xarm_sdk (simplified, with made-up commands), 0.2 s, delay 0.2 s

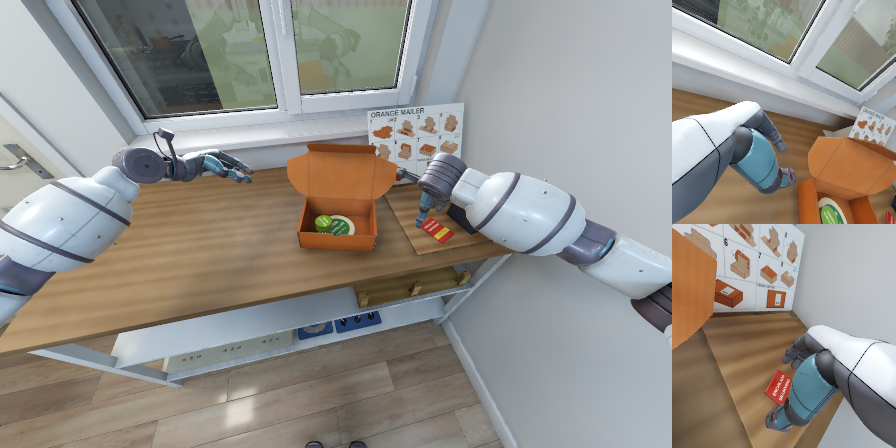R 699 -308 87, 1 0 -100, 72 -69 0, 88, tips 21 3 153, 30 112 155, 6 112 155. L 753 280 205, 8 -85 -52, -96 -20 19, 18, tips 21 -31 153, 23 -85 155, 8 -54 93. Base. Head 0 48. Camera 172 0 621, 67 0 -74, 0 -100 0
right.set_servo_cartesian([699.2, -308.5, 87.0, 179.8, -0.3, 46.4])
right.set_gripper_position(629)
right.move_thumb(21.1, 3.4, 153.5)
right.move_index(30.1, 112.0, 154.7)
right.move_middle(5.7, 111.9, 154.9)
left.set_servo_cartesian([752.7, 279.6, 205.5, 160.5, -56.3, -61.6])
left.set_gripper_position(132)
left.move_thumb(21.2, -30.7, 153.3)
left.move_index(22.8, -85.0, 154.6)
left.move_middle(8.4, -54.2, 92.9)
base.move(0.0, 0.0, 0.0)
head.move(0.0, 48.1)

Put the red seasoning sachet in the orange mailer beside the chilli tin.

right.set_servo_cartesian([705.1, -338.0, 70.2, 179.8, -0.3, 37.8])
right.move_thumb(21.1, 3.3, 153.4)
right.move_index(30.0, 112.2, 154.6)
right.move_middle(5.8, 112.1, 154.9)
left.set_gripper_position(131)
left.move_thumb(21.3, -30.4, 153.4)
left.move_index(22.2, -84.8, 154.6)
left.move_middle(8.8, -54.3, 92.8)
